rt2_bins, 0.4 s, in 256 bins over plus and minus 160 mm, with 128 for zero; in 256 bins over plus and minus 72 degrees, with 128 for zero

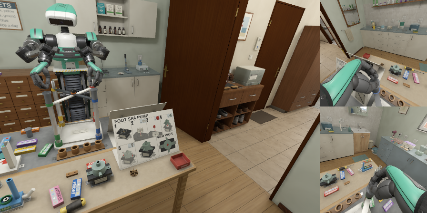R 722 -143 429, 32 23 -92, 60 -80 1, 0, tips 15 45 121, 23 53 124, 6 54 123, -10 41 62, -21 39 56. L 741 89 430, 37 -34 -87, -68 -73 0, 7, tips 15 -37 124, 24 -57 125, 6 -60 128, -10 -40 66, -21 -39 59. Base. Camera 1744 -28 772, -77 46 -44, 48 87 8

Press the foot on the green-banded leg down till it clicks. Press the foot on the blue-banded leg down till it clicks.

0 128 128 128 128 128 128 241 128 122 130 129 131 129 128 130 129 128 128 131 128 128 130 128 128 128 128 128 128 242 128 128 128 128 128 128 128 129 128 128 128 128 128 128 128 128 128 128
